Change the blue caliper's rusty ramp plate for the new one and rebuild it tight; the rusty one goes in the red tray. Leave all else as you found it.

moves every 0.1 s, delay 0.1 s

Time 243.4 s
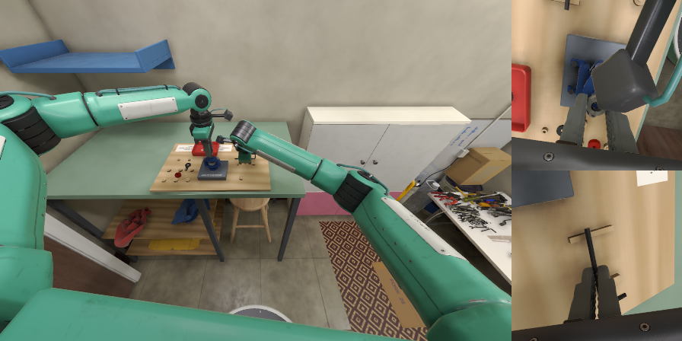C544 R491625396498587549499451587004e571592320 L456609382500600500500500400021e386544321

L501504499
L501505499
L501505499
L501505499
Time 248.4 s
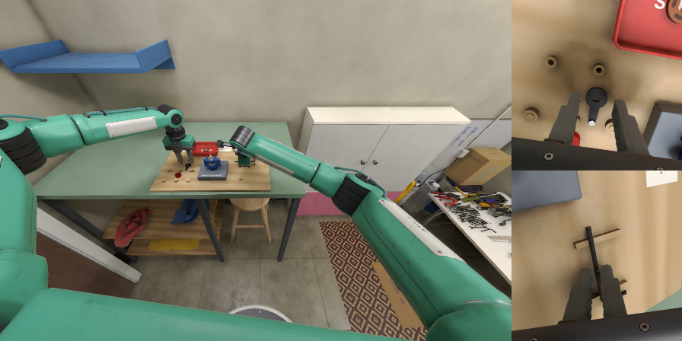C544 R491627395498587549499451587011e572593320 L425631393500600500600500500035e377553316

R528463484e529487501 L501507498
R534460483e534485500
R534461484 Le503498502
R531466485
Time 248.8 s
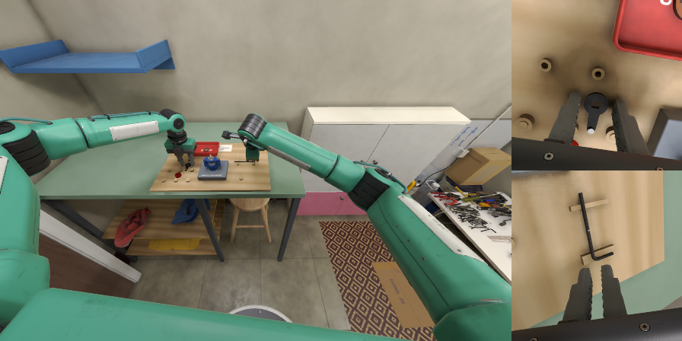C544 R502612388498587550499450587011e585587320 L425634393500600500600500499035e377553316

R524473488
R518481492
R510488495
R506494497
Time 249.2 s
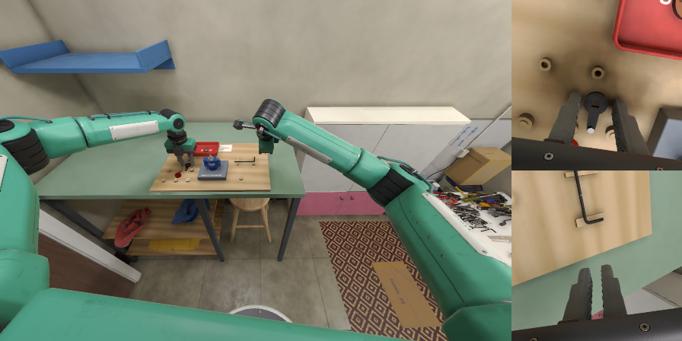C544 R511603384498587549498451587011e592584319 L425634393500600500600500499035e377553316

R502498498
hold
hold
L501499499500500500481
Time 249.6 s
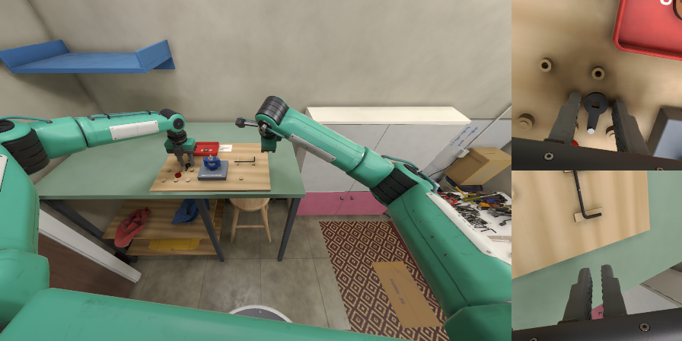C544 R512602384499587549498451587011e592584319 L425634393500600500600500499035e377553316

hold
hold
hold
L500494499
L500486499
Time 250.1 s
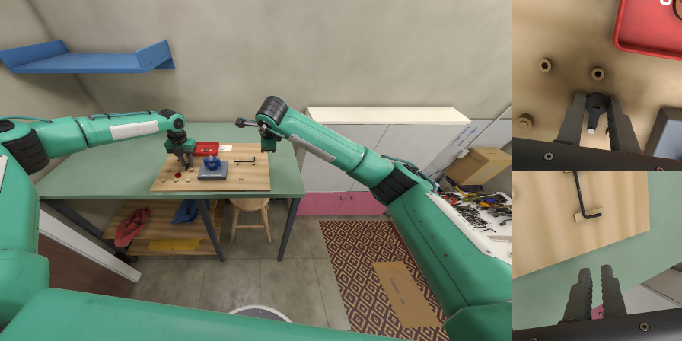C544 R512602384499587549498451587011e592584319 L425634393500600500600500499024e377553316

L501474499
L501462498
L503453497
L508449496e502481498
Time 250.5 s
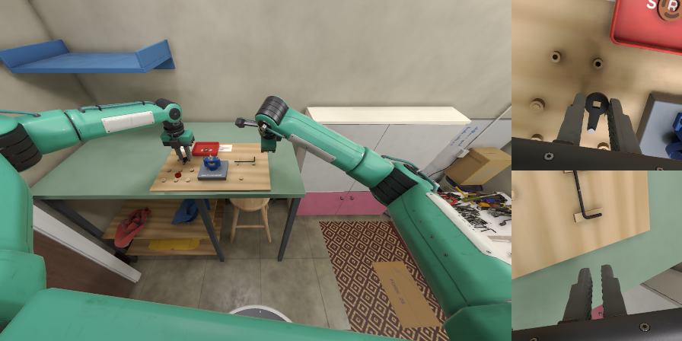C544 R512602384499587549498451587011e592584319 L425620393500600500600500500024e376548315

L519456492e507480502
L534470488500500500500e512483506
L545485484
L549494483
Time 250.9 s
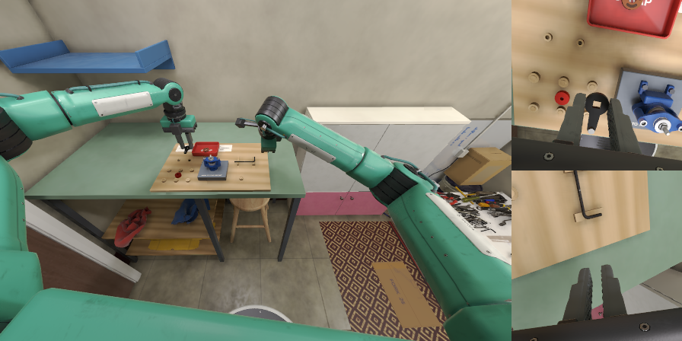C544 R512602384499587549498451587011e592584319 L437607389500600500600500500024e379541316

L547498483
L542499485500499500500
L532502488e517496511
L520507492e512499508
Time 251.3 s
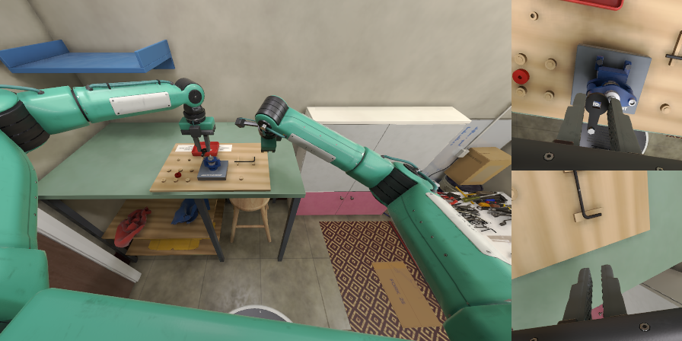C544 R511602384499587549498451587011e592584319 L454607383500600500600500500024e386540320

L509507496e506503505
L503504498
L501500499
hold
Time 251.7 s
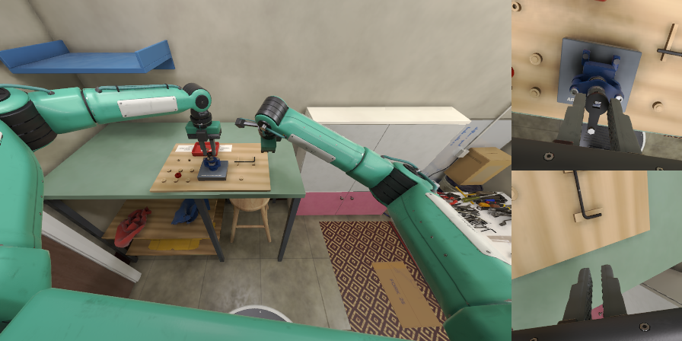C544 R511602384499587549498451587011e592584319 L456609382500600500600500501024e387540321

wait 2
L501499499500499500500
L501501498
L501503498500499500500
L500504499
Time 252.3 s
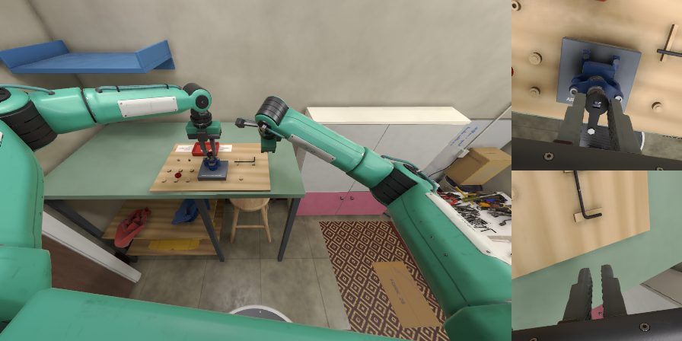C544 R511602384499587549498451587011e592584319 L456610382500600500600500501024e387541321

L500503499
L501503499
L501504499
L501504499
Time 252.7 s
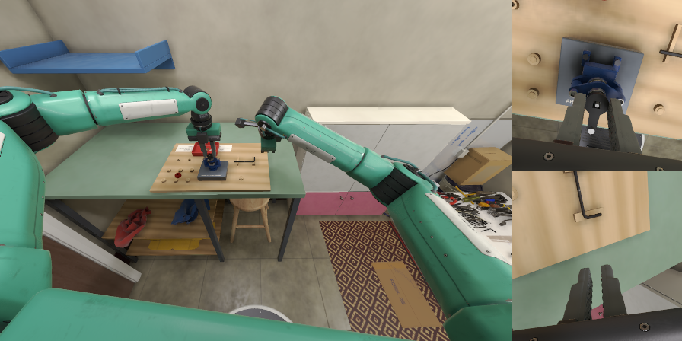C544 R512602384499587549498451587011e592584319 L456612382500600500600500502024e387542322

L501504499
hold
hold
L501499499
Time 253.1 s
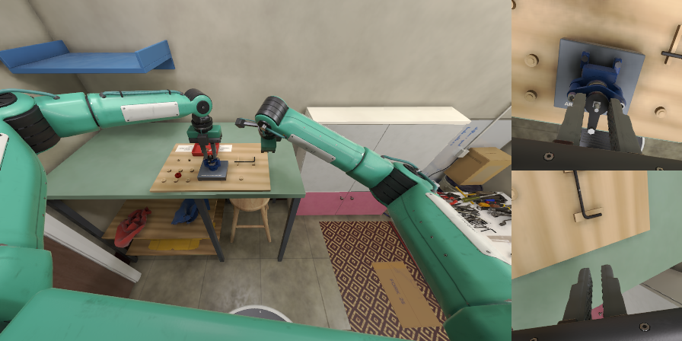C544 R511602384499587549498451587011e592584319 L456613382500600500600500502024e387542322

hold
hold
hold
L501499498500500500511
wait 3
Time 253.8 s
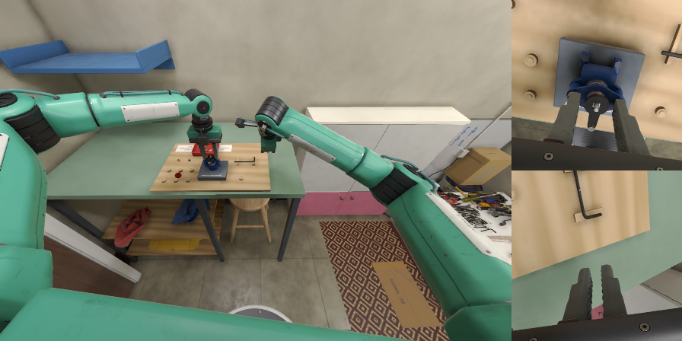C544 R511602384499587549498451587011e592584319 L456614382500600500600500502035e387542322

L500498499
L500491499
L498484499
L484484496
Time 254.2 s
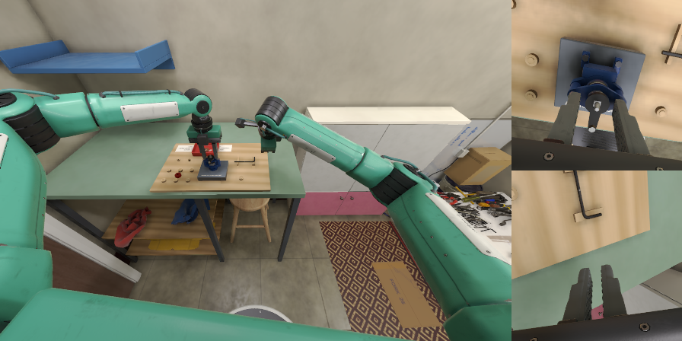C544 R511602384499587549498451587011e592584319 L456612382500600500600500502035e386541321

L466489493e477499483
L451494491e469501476
L445498491e467504473
L444501491500501500500e469506473
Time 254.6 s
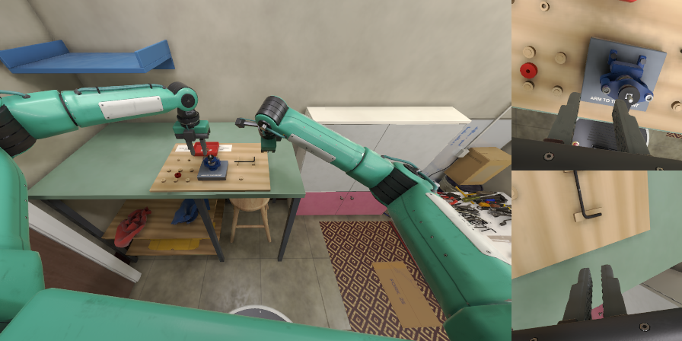C544 R511602384499587549498451587011e592584319 L441608380500600500600500502035e374541312

L448506491
L460518492
L473529495
L486536497
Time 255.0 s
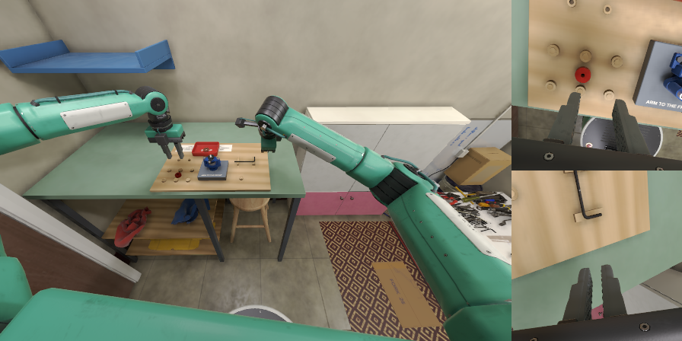C544 R512602384499587549498451587011e592584319 L422613377501600500600499501035e365546303

L495535499
L500528499e503508505
L501519499e503504504
L501509499
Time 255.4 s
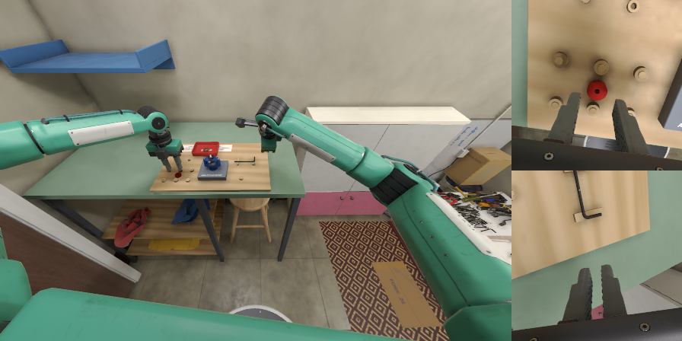C544 R512602384499587549498451587011e592584319 L419627376500600499600500501035e365550303

hold
hold
hold
L502503499501500500497
L502509499
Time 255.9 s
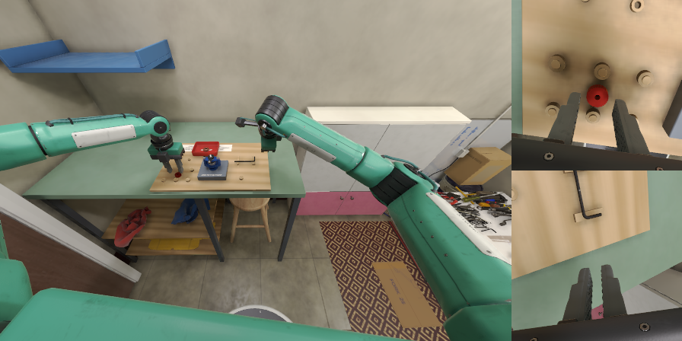C544 R512602384499587549498451587011e592584319 L419628376500600500600500501035e365550304

L501511499
L501508499
L501504499
hold
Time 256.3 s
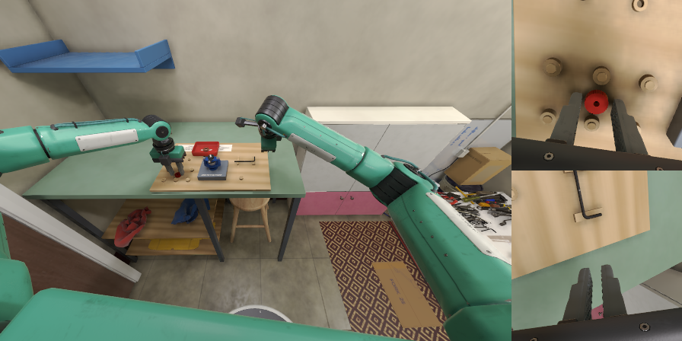C544 R512602384499587549498451587011e592584319 L419632376500600500600500501032e365552304

hold
hold
L501498499500500500484
hold
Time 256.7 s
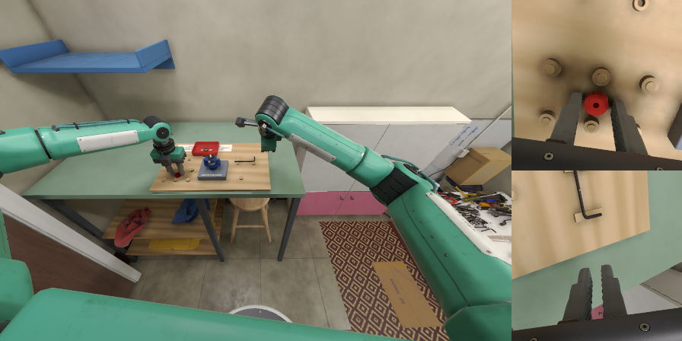C544 R512602384499587549498451587011e592584319 L419633376500600500600500501024e365552304

hold
hold
L500494499
L500486499500499501490
L501472498500489500500
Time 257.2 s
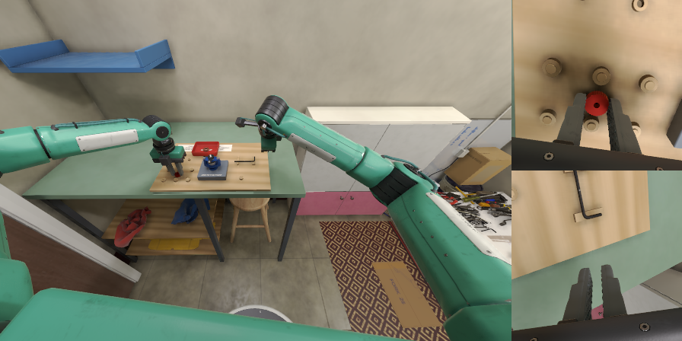C544 R512602384499587549498451587011e592584319 L419630376500600500600500501024e365551304

L501459498500473500500e500486498
L505450499500460500500e503480500
L513448500499454500500e508479505
L526458502499453500500e516480513
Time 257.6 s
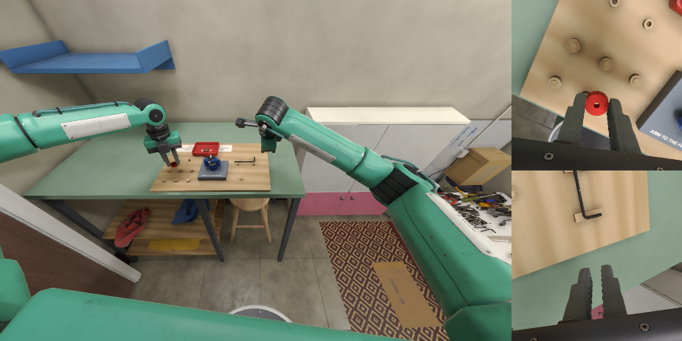C544 R512602384499587549498451587011e592584319 L421612377500600500587500550024e365545303

L541474505500453500500
L551489507500452501500
L555496507500452500500
L552499507500455500500e536490528
